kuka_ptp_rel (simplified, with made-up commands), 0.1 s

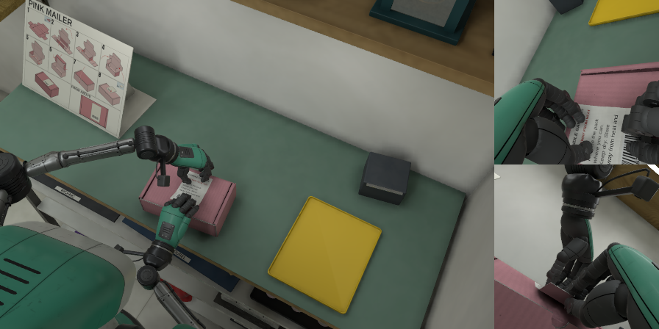R joints 19 18 -65 111 104 64 -97, 469 41 99, 87 3 -49, 49 3 87, 0, tips 14 37 124, 20 50 125, 4 53 125, -13 49 121, -28 50 109. L joints 75 39 -74 96 69 -57 6, 549 45 90, 0 1 -100, -66 75 1, 24, tips 15 -27 124, 21 -66 125, 4 -67 125, -12 -68 121, -28 -69 109. Torso joints 240. Base. Camera -11 -346 1208, 50 21 -84, 40 -91 1

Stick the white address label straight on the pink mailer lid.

R: PTP_REL {A1 0.02, A2 -0.05, A3 0.04, A4 0.12, A5 0.11, A6 0.00, A7 -0.21}
R: GRIP(4.3)
R: SET_thumb({thumb_x -0.1, thumb_y -2.6, thumb_z 0.2})
R: SET_index({index_x -0.1, index_y 3.5, index_z -0.2})
R: SET_middle({middle_x 0.0, middle_y 2.1, middle_z -0.1})
R: SET_ring({ring_x 0.1, ring_y 3.8, ring_z -0.1})
R: SET_little({little_x -0.4, little_y 2.8, little_z 0.0})
L: GRIP(26.0)
